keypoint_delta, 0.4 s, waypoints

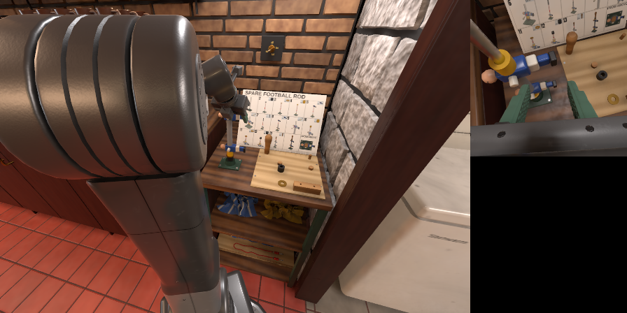R 10 270 617, 27 76 59, 91 1 -42, 50. Base. Camera 530, 0 58 81, 100 0 0

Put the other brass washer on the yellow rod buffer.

R564606477576501481537499431 B500500500
